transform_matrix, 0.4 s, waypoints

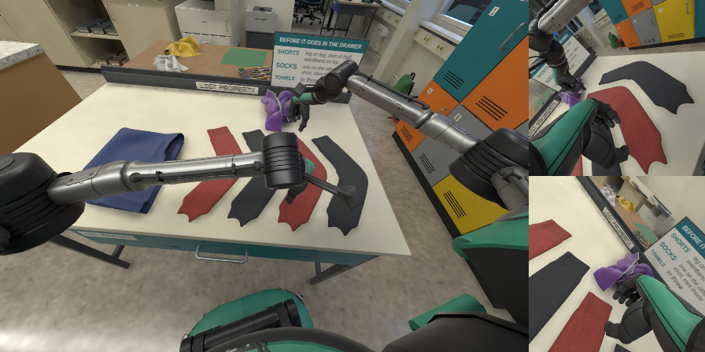R 632 -310 855, -1 0 -100, 99 14 -1, 41, tips 15 19 125, 21 75 125, 4 75 126, -13 76 121, -27 77 109. L 366 -191 856, 0 1 -100, -67 74 1, 42, tips 15 -19 124, 21 -75 125, 4 -76 125, -13 -76 122, -27 -79 109. Base. Head -17 41. Camera 163 -25 1226, 58 -22 -79, -29 -96 6
right matrix: -0.140 0.990 -0.014 0.632 0.990 0.140 0.000 -0.310 0.002 -0.014 -1.000 0.855; gripper: 0.041; thumb: 0.015 0.019 0.125; index: 0.021 0.075 0.125; middle: 0.004 0.075 0.126; ring: -0.013 0.076 0.121; little: -0.027 0.077 0.109
left matrix: -0.743 -0.669 -0.003 0.366 -0.669 0.743 0.005 -0.191 -0.001 0.006 -1.000 0.856; gripper: 0.042; thumb: 0.015 -0.019 0.124; index: 0.021 -0.075 0.125; middle: 0.004 -0.076 0.125; ring: -0.013 -0.076 0.122; little: -0.027 -0.079 0.109
base: 0.000 0.000 0.000
head: -0.300 0.720

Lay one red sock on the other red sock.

right matrix: -0.132 0.991 -0.006 0.629 0.991 0.132 -0.002 -0.299 -0.001 -0.006 -1.000 0.822; gripper: 0.042; middle: 0.004 0.076 0.126; little: -0.027 0.078 0.109
left matrix: -0.749 -0.662 -0.002 0.354 -0.662 0.749 0.005 -0.204 -0.002 0.005 -1.000 0.822; thumb: 0.015 -0.018 0.124
